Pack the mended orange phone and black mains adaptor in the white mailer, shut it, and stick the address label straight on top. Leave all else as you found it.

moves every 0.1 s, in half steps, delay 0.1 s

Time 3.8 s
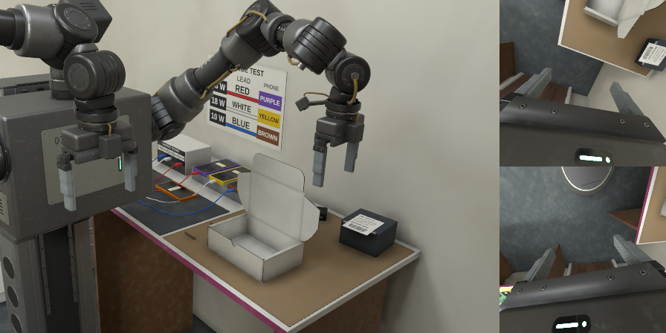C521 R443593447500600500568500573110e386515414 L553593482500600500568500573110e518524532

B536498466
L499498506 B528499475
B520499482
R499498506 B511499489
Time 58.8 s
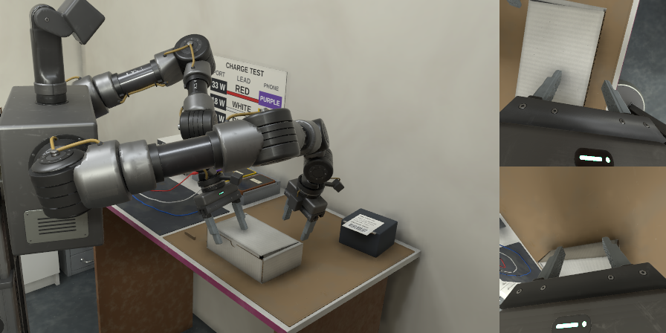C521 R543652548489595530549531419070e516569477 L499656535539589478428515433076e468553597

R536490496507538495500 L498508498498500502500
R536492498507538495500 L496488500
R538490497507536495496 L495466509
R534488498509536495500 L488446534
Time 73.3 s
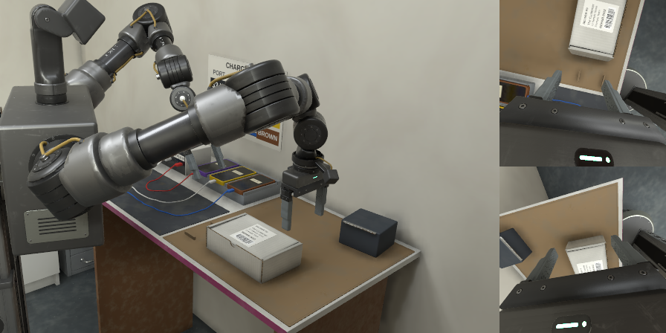C521 R539626507503600502426504433101e509543452 L482627576538590477427514433076e431535640

done
